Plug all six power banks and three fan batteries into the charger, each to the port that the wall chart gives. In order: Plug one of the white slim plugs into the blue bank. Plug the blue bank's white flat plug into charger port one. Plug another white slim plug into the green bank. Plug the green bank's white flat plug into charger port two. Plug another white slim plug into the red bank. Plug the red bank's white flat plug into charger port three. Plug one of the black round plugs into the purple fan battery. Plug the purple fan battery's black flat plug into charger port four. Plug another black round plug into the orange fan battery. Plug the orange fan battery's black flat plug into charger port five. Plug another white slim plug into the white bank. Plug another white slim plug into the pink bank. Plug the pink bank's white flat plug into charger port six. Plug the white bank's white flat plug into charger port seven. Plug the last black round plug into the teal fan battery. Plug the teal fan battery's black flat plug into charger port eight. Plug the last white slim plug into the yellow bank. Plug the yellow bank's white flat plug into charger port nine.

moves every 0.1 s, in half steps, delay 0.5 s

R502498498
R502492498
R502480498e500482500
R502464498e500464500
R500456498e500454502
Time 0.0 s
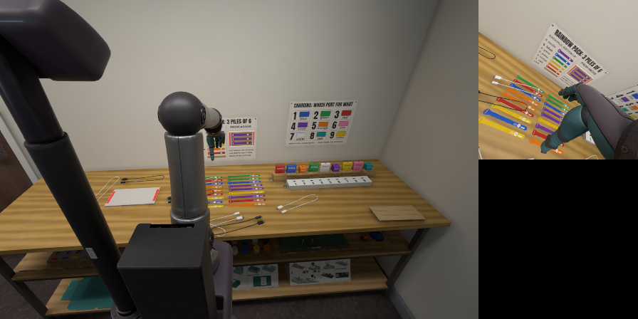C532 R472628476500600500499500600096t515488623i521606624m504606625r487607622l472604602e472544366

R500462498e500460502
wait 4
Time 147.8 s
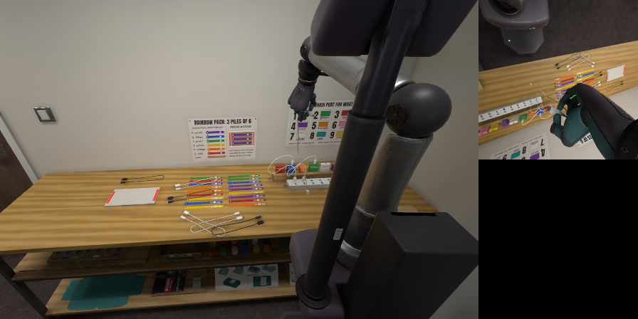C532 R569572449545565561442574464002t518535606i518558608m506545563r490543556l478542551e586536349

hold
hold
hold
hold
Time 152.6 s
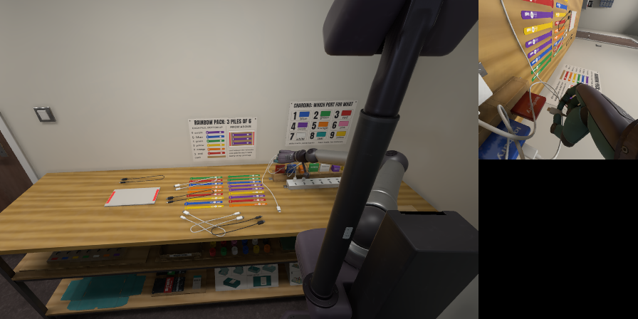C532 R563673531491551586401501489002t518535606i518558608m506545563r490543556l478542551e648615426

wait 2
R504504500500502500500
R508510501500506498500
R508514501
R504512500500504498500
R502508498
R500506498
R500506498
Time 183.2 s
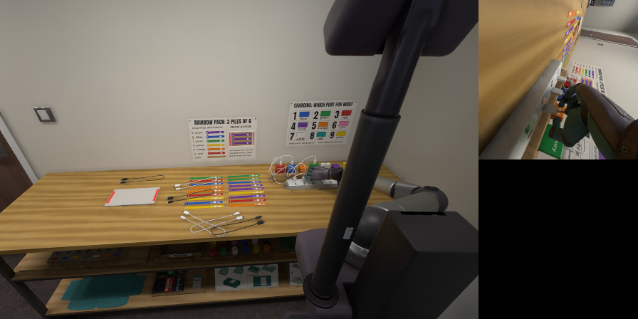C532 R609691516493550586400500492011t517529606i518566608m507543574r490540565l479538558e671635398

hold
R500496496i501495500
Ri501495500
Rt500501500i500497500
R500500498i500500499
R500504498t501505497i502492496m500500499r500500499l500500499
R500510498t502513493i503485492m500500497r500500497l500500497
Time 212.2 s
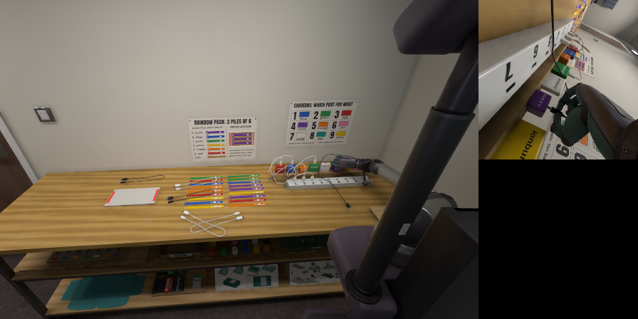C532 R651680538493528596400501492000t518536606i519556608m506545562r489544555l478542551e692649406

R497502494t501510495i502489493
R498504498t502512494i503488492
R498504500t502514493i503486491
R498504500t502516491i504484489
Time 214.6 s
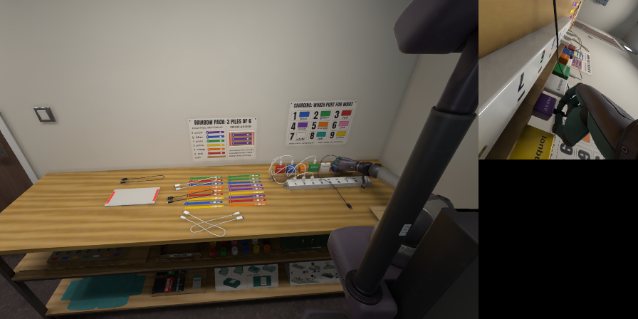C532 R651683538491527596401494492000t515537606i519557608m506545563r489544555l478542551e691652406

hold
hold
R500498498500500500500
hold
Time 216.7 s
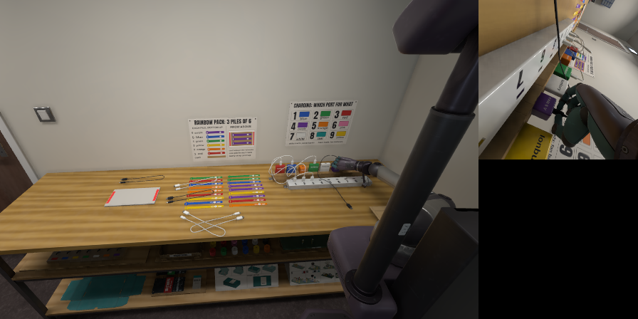C532 R651683538492528596400498492002t516535606i519559608m506545563r489544555l478542551e692651406

R507500493t504487501i498507502m500500502
R508496483t505486502m500500501r500500502
R511488467494502501500t506485502i498508503m500500501r500500502l501500501e521496470
R511474453486502499500t506486501l501500501e534470458
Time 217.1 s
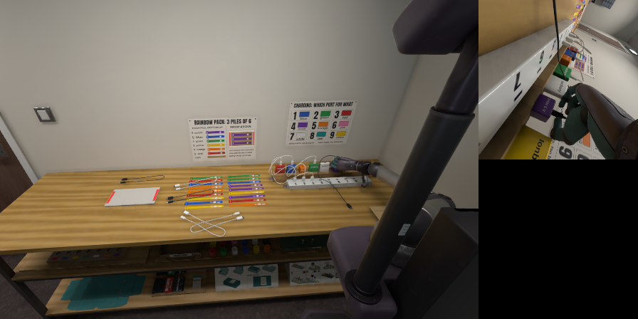C532 R650683538492528596400499492011t515529606i518565606m506544570r490541562l478540556e692650406

R511458433472504499500t502491500i500499500r500499501
R496444418454502499500t498507499i501496499r500499501l500499501
R493442412439504496500t497510499
R491446416431504495500t497509499e508288503
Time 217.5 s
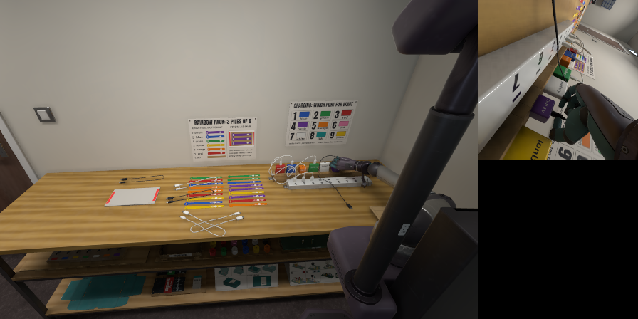C532 R650683537491528596400499491013t516527605i517567607m506544573r490541564l478540558e692650405

R492454424427506495500
R493456430425506496500t499502500
R493462434425506496500
R493468436425506498500
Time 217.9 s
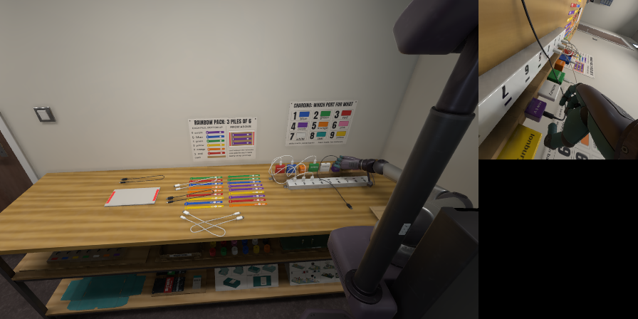C532 R652678528493540592400499493026t520516607i517570608m506543574r490541565l479539559e699640399

R492482439425506498500
R492496441425506498500
R492514441425504498500
R492528441426504500500
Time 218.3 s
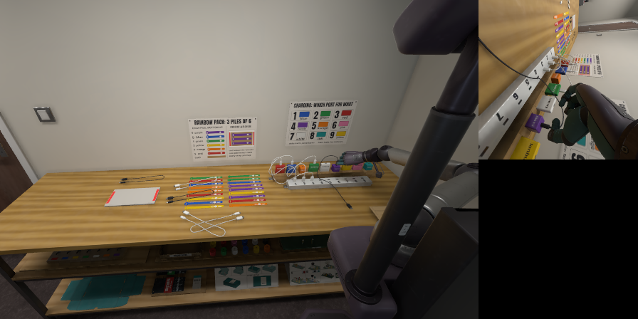C532 R650672515496571570400499496016t517525606i517569608m506543574r490540566l478539559e699609400

R492540441426506500500
R492546443426506500500
R492552443426506502500
R492554441426504502500
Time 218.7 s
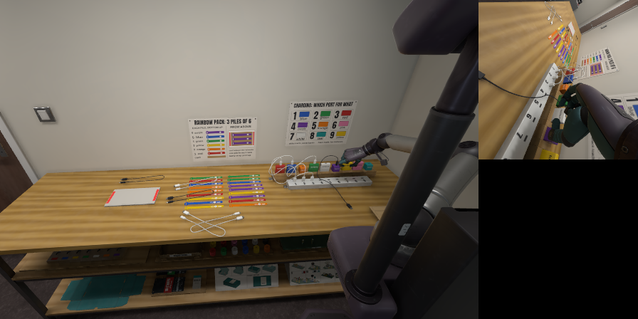C532 R649669504499593536400499499015t517526606i517569608m506543574r490540566l478539559e690593406

R492554444432504501500
R493546452442504502500
R495532466458502500500
hold
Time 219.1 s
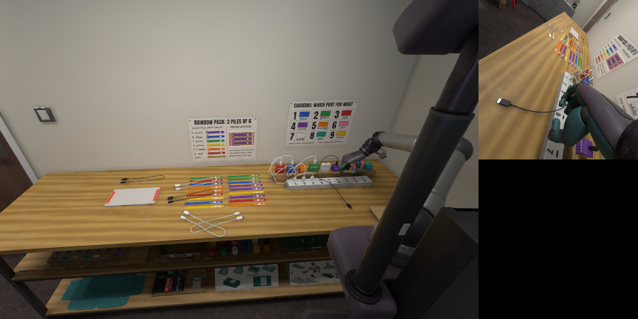C532 R648675493499600496400499503015t517526606i517569608m506543574r490540566l478539559e683594416

hold
R499502494496500500500
R500500496
hold
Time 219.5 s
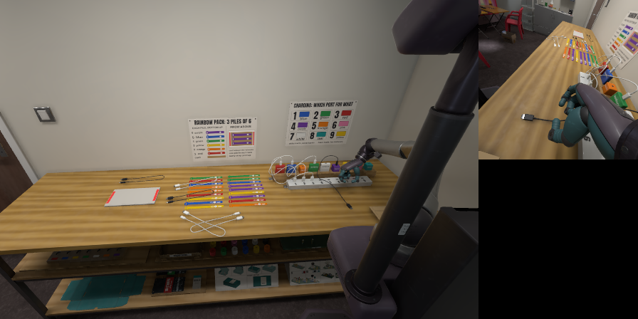C532 R647683484497591460400500505015t517526606i517569608m506543574r490540566l478539559e678604425

hold
hold
hold
hold
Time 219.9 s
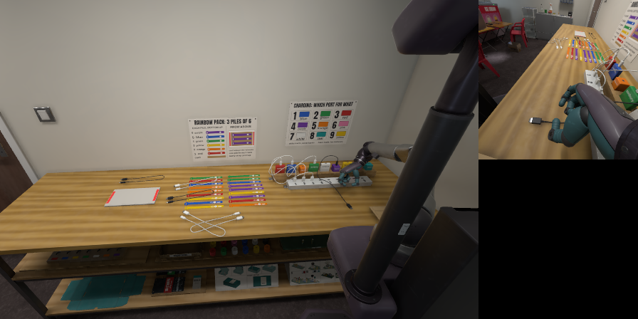C532 R647685481497587450400500506015t517526606i517569608m506543574r490540566l478539559e676607427

R500500500
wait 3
R500500496
R499510488500494500500
R498520476500488500500
R496536462500480500500
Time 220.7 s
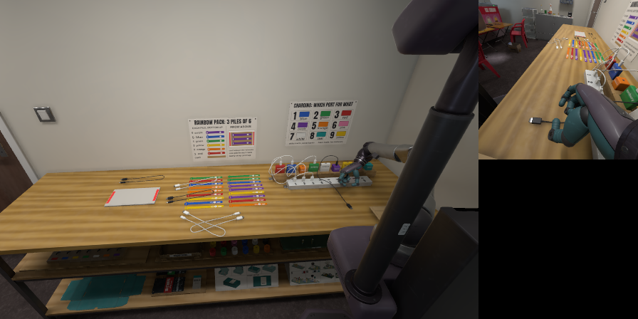C532 R647686481497586450400500506015t517526606i517569608m506543574r490540566l478539559e676608427

R497548452500476500500
R496556446500472500500
R496562446500470500500e506522497
R495568454502474500500
R496572464502480500500
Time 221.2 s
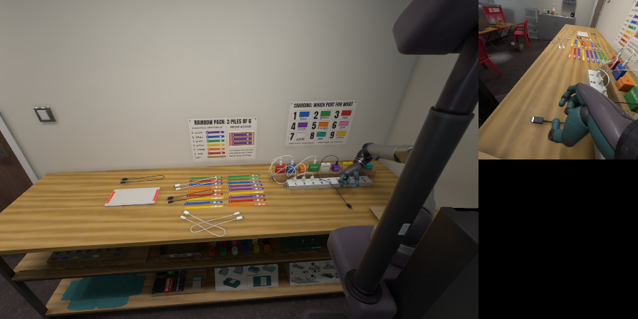C532 R647688479499586450400500502015t517526606i517569608m506543574r490540566l478539559e676608427

R498566476
R499554486500494500500
R499536494
hold
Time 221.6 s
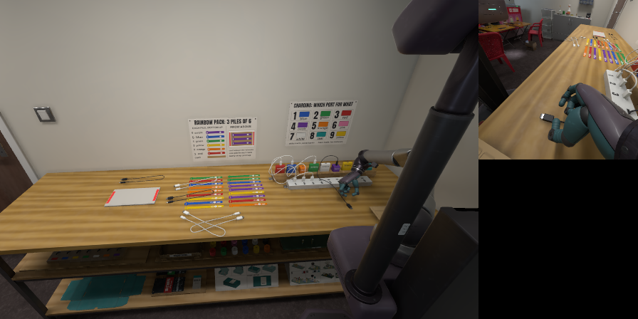C532 R647697471506586450401500487015t517526606i517569608m506543574r490540566l478539559e676610427

hold
hold
Rt500504500i500495500
hold
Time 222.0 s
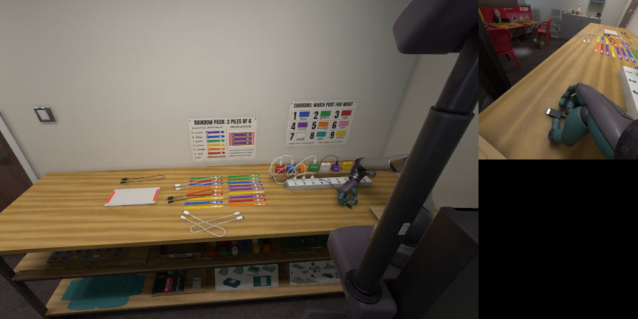C532 R647707468509587451402500481015t517526606i517569608m506543574r490540566l478539559e677616428

Ri500495500
Rt500503500i501495500
hold
Rt499502501i500496501
Rt499503501i500496501
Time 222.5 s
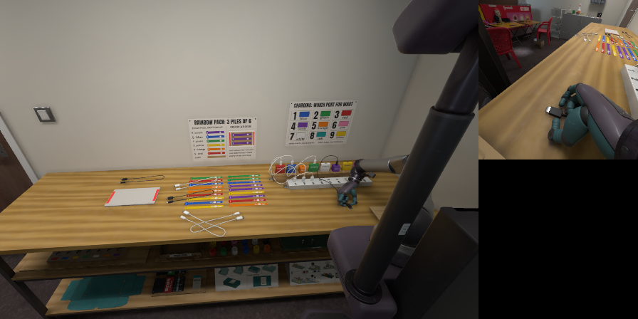C532 R647708468510587451402500480014t518526606i517567607m506543574r490540566l478539559e676617429

Rt499502499i500497499
Rt501509495i502491494m500500497r500500498l501501498
Rt501516491i503485490r500500497
R500500498t501517491i503484490m500500497l501501497
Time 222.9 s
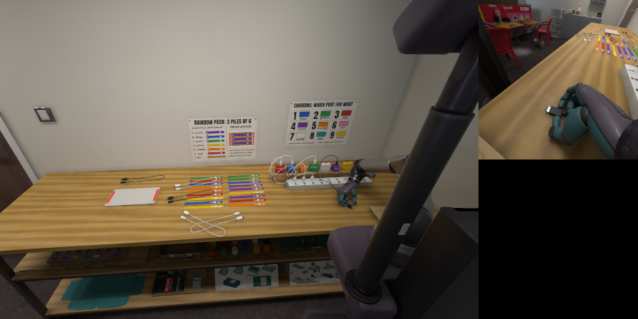C532 R647708468510587451402500480007t518530606i518561607m506543574r490540566l478539559e676617429

R500492496t501519490i503482489m500500497r500500497
R498482498502500500500i502481489m500500497r500500497l500500498
R494464503512500503500t501516492i502483490m500500497l500500498
R489446511529502505500t501512494i502486492m500500497r500500497l500500498
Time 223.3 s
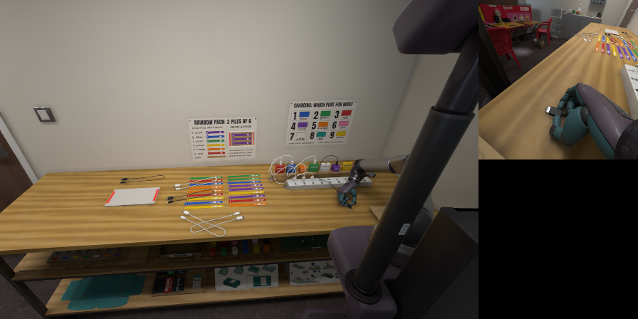C532 R646708468510587451402500480005t518531606i518560607m506543574r490540565l479539559e676617429

R482424522547502509500t501508496i502490495m500500497l500501498
R475408533564504512500t501509495i502489494m500500497r500501497l500501498
R468404543572504515500t501511494i503488493m500500497r500501497l500501498
R463408550578504514500t501513493i503486492m500501498l500501498
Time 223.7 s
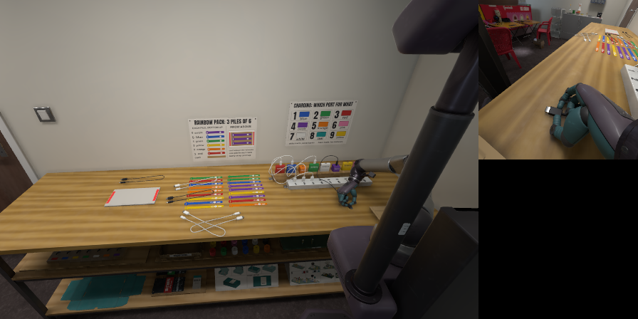C532 R647708468510587451402500480004t518532606i519560608m506544569r490540562l479540556e676616428

R460416556578504514500t501515492i503484490m500501498r500501498e546450421
R456426563580504514500t501516491i498483489m500501499
R455440569580504514500t503519489i496482487r500502499
R453456575580506514500
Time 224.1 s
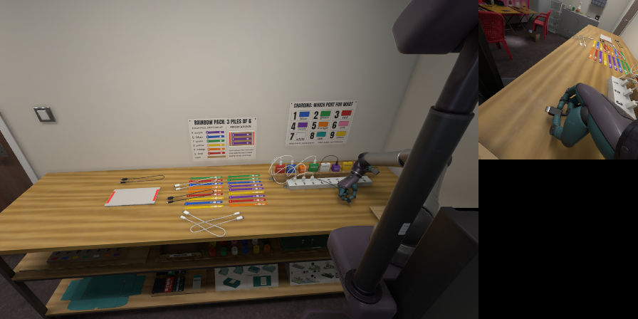C532 R644698472506595470402500481004t518532607i518560608m507544565r490541559l478541553e682605421

R452478583580506512500t504518489
R451498591580506512500
R450516600582504512500
R450528602580504512500
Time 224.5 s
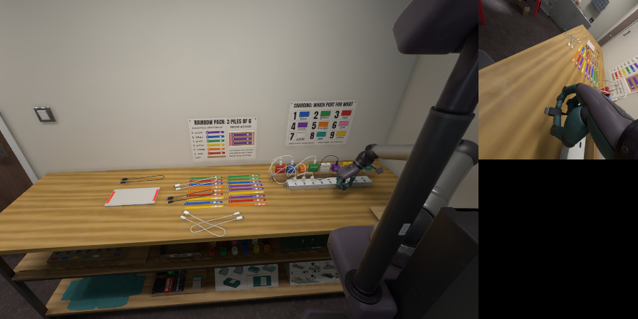C532 R638685482498599512401500483004t517533606i521559609m507545563r490542556l478542551e689594409

R455532593571504509500
R464530576559504508500
R475522549539504504500
hold
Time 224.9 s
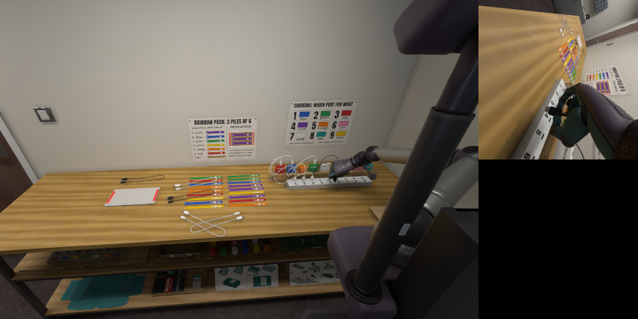C532 R630680497493585552401500486005t518532607i520559609m507545563r490543556l478542551e695600403

Rt501517490i502483488
Rt501512493i501487492m500501499l500500499
Rt501508495i501491494
hold
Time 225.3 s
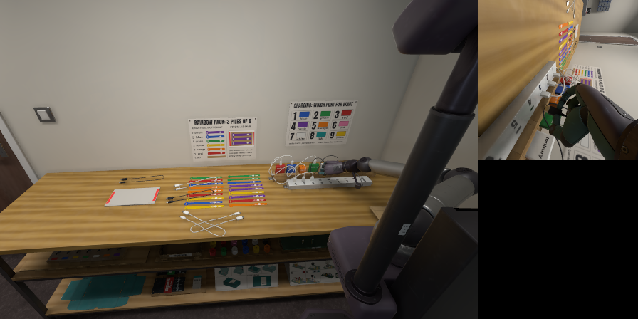C532 R623682513490558581401500488005t519532607i519559609m507545563r490543556l478542551e698623404

Ri502491495
Rt500508496
hold
hold
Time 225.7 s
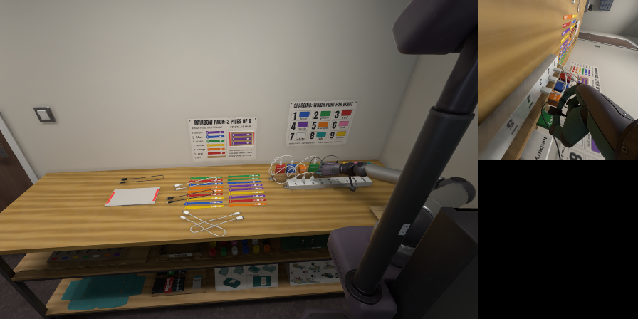C532 R621684516491550586401500489005t519532607i518559609m506545563r490543556l478542551e697630405

hold
hold
hold
hold
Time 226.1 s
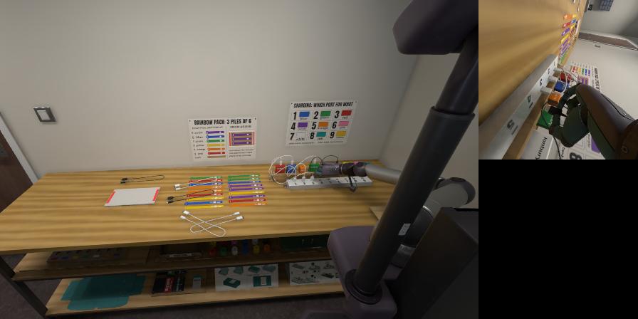C532 R621684517491550586401500489005t519532607i519560608m506546562r490543556l478542550e697631405

hold
R502510498
R504524498502500498500
R508534497
R508536499504502496500
R506530497
R502522498
R500514498
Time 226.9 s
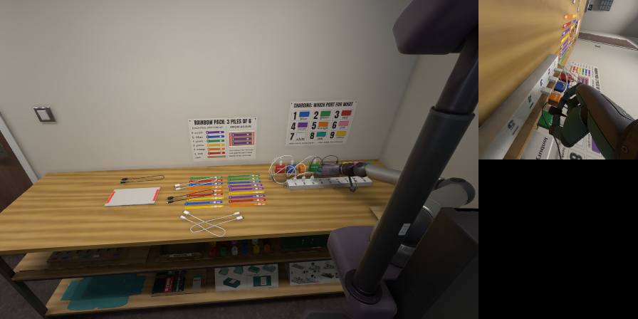C532 R621685516491550586401500489005t519532607i519560608m506546562r490543556l478542550e697631405

R500510498
R500506498
R500504498
R500504498
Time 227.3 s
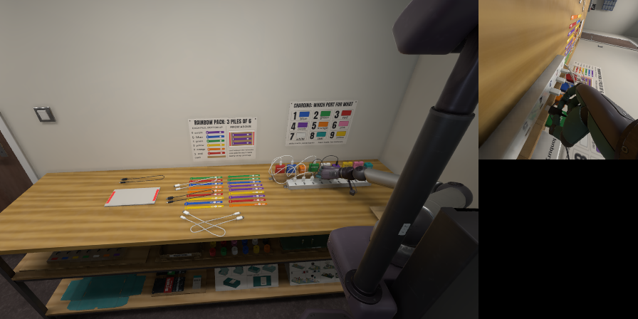C532 R622690517492549587401502490005t519532607i519560608m506546562r490543556l478542550e697635404

R500504498
R498506498
R500506498
hold
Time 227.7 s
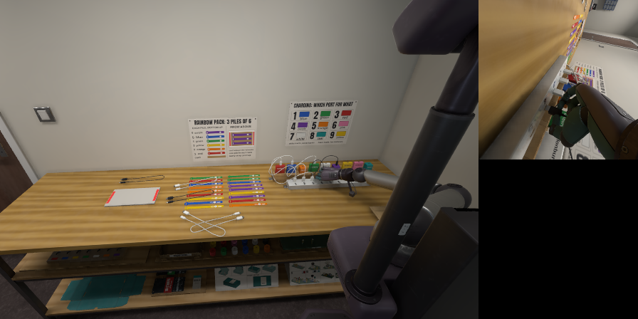C532 R623692516492549587401502490005t519532607i519560608m506546562r490543556l478542550e697637404

Rt500510495i502489494m500499501l501500501
Rt500512494i502487492
Rt501514493i503485491
Rt501516492i504484490
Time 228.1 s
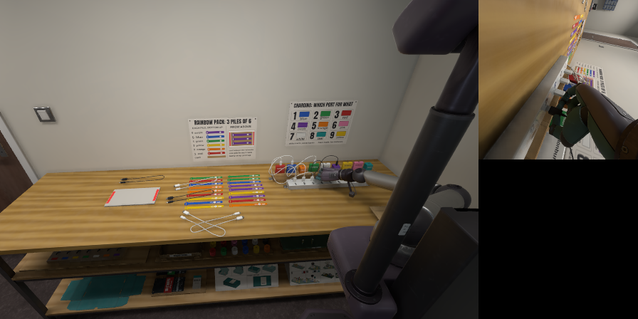C532 R623693516492549587401502490005t519532607i518560608m506546562r490543556l478542550e697638404

Rt501517490i504482488
R500502500500500502500t501518489
R500506500499500508500i504481488
R500510500498500516500
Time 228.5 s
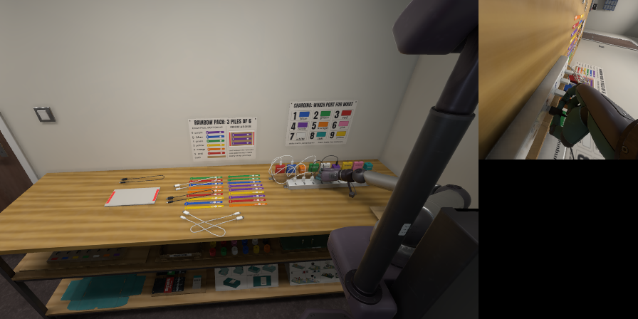C532 R623693516492549587401502490005t519532607i518560608m507545563r490543556l478542551e697638404

R502514498498500518500
R502518498500500516500
R502520498499500512500
R502522498
R500522500
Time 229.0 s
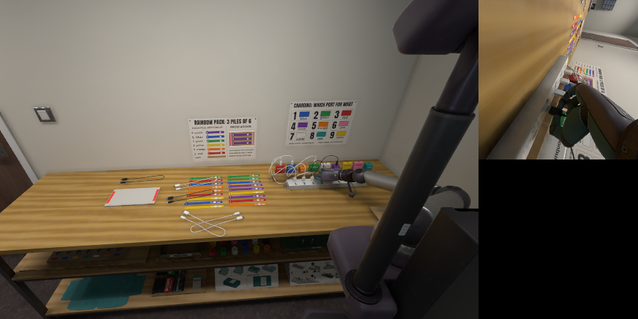C532 R623693517491549587401500490005t519532607i518560608m507545563r490543556l478542551e697639403

R500522500500500502500
R500520500
R500516500500500498500
R500504500501500490500
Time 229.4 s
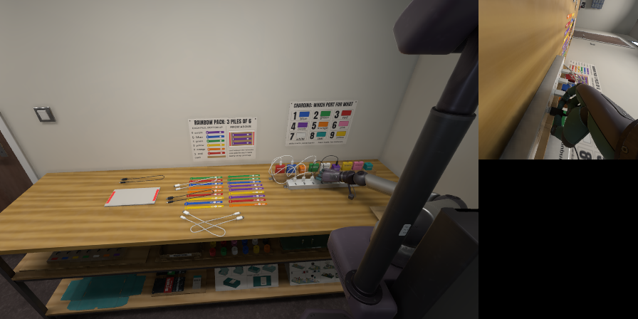C532 R623695516487549586401491490005t516533606i518560609m507545563r490543556l478542551e696647401

R498492500502500482500t504519490i504479487
R500490498502500484500
R500490498t503517490i503481488
Rt502515492i503484490
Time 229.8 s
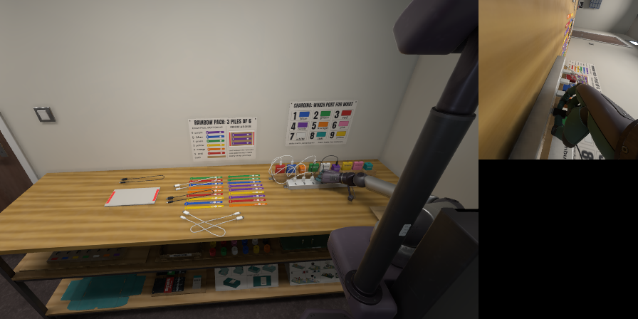C532 R622696516486549586401490490004t515533606i518560609m507545563r490543556l478542551e695650400

Rt502517490i503482488
Rt502519489i503481487
Ri504480486
R500498498
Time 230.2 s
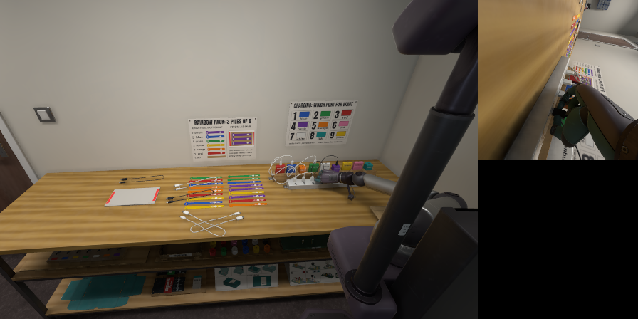C532 R622697516490549586401497490005t517533607i518560609m507545563r490543556l478542551e696645402

Rt501520488
hold
hold
Rt501517490i504483489
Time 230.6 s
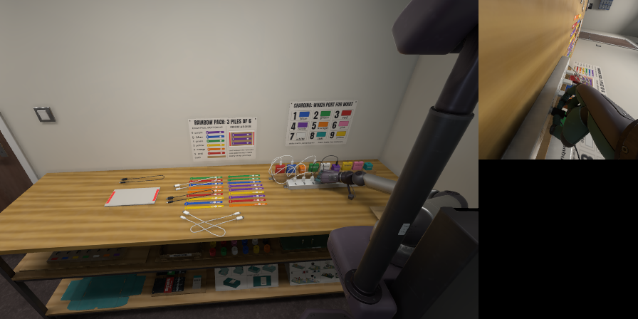C532 R622696516490549587401498490005t518533607i519560609m507545563r490543556l478542551e696644402

Rt500508496i501492496
Rt500499500i500501500
Rt500497500i500503500
Rt500495502i500505500
Rt500496500
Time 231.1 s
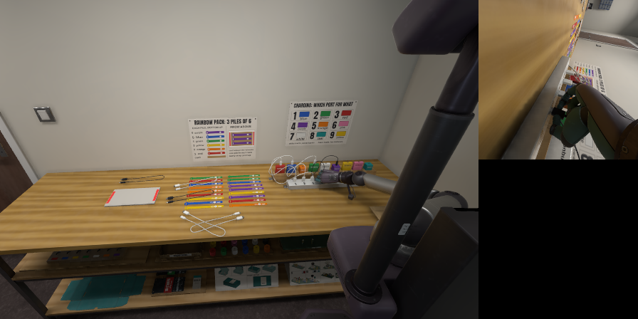C532 R622696516490549587401498490005t518532607i518560609m507545563r490543556l478542551e696644402

Rt500499499i500504499m500499502r500499502l500499501
Ri500502499m500499506r500498504l500498504
Rt499501499m500498507r500496505l500499503
Ri499499500m500499507r500498506l501499505
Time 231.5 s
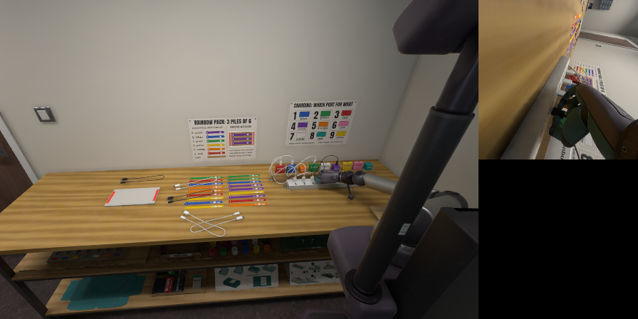C532 R623696517490549587401498490008t518530607i518562609m507545563r490543556l478542551e696644402

Rm500500505r500500504
R499492490m500501504r500501503l500500503
R500484480i500500499r500500502l500500502
R497466472494504501500r500500502l500500502
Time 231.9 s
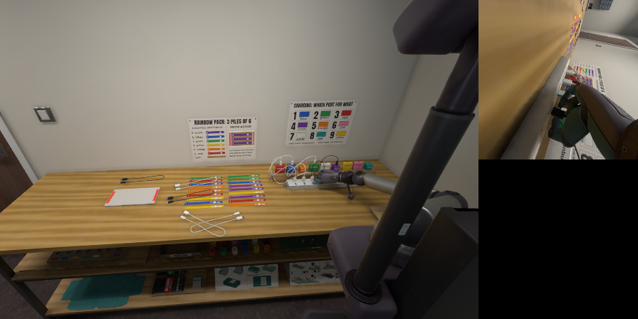C532 R623696516490549587401498490012t518528606i518566608m507544567r490542559l478540553e696644402

R493448469488508503500
R479418468475514507500r500500501
R467396469463520512500
R455378476451524517500
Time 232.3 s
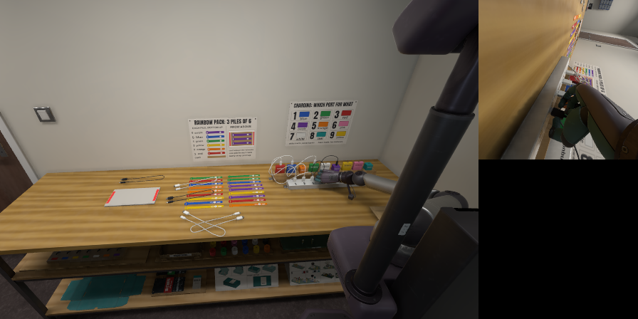C532 R622696516490549587401498490011t517528606i517565608m507543573r490541564l478540558e696644402

R448376485446528522500
R439378494444528524500
R431386497444528526500
R423394496444528526500
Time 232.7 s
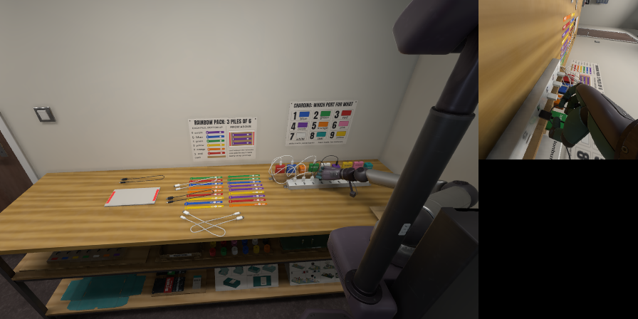C532 R621687511493556583400495495011t517529606i517565607m507544574r490540566l478540559e699632402

R415406491444528526500
R402420486444528524500
R393432481444528524500
R385440478444528524500
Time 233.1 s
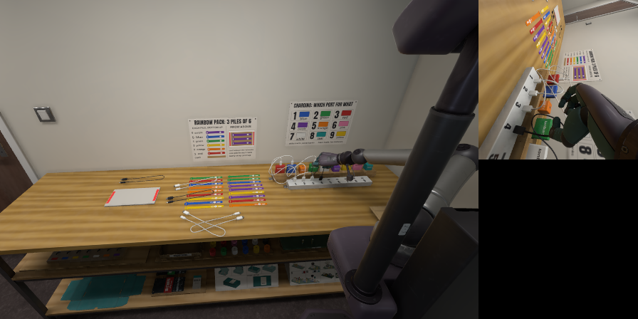C532 R613669508496577564402485512011t517529606i517565607m507544574r490540566l478540559e691598408

R383446474444528526500
R381450472447526528500
R380454470447526530500
R380456470449528533500
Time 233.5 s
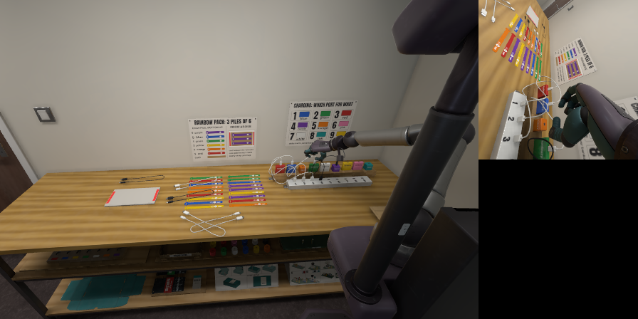C532 R599656506492592539408478533011t517529606i517565607m507544574r490540566l478540559e675577412

R382458470451528535500
R397464472457526535500
R415470477465520530500
R444478484478514520500
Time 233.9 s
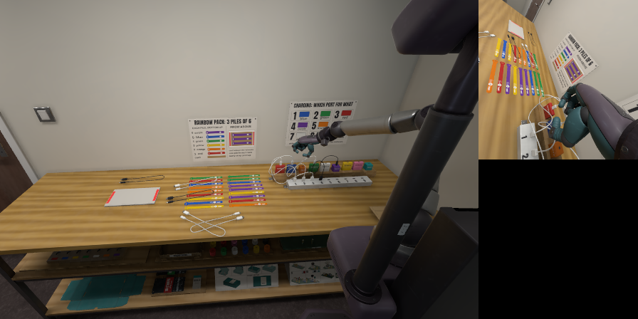C532 R580648502482598511417479552011t517529606i517565607m507544574r490540566l478540559e658566416

R469488489
hold
hold
hold
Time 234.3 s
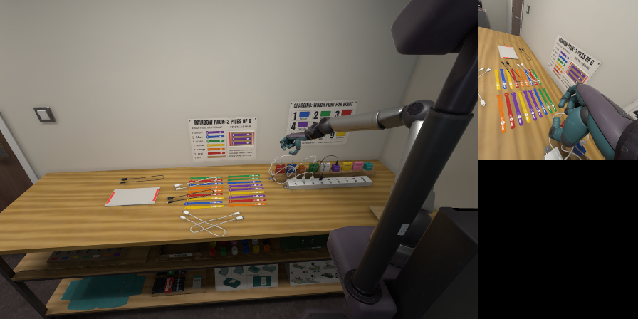C532 R561641496465593490430481569011t517529606i517565607m507544574r490540566l478540559e649564419

hold
hold
hold
hold
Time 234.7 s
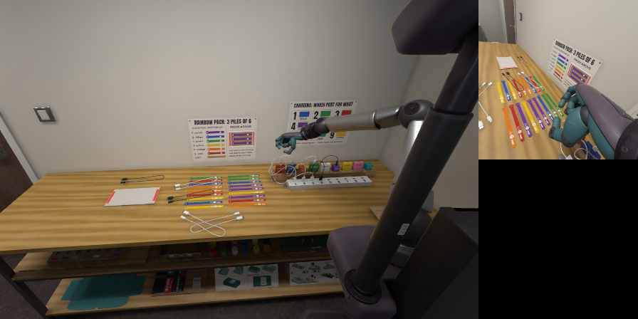C532 R555639495458590485435482573011t517529606i517565607m507544574r490540566l478540559e646564420

R504498498
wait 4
B500503500
B499510500
B498520500
R496498496 B497529500
R496498496500500500500 B496537500
B495544500
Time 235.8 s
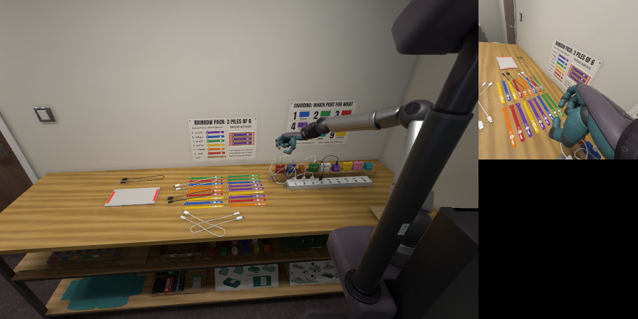C532 R556639495458590485435482573011t517529606i517565607m507544574r490540566l478540559e647564420

B495551500
B494556500
B494561501
B493565501
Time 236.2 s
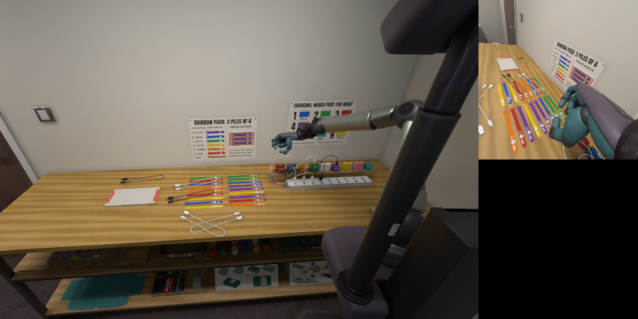C532 R549639494458589485435481573011t517529606i517565607m507544574r490540566l478540559e639564419

B493568500
B493569500
B493570500
B493569500
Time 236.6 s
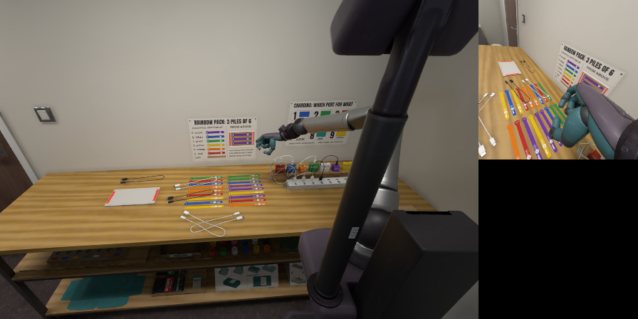C532 R527639492458589485435481573011t517529606i517565607m507544574r490540566l478540559e618564417

B493567500
B493564501
B493560501
B494555500
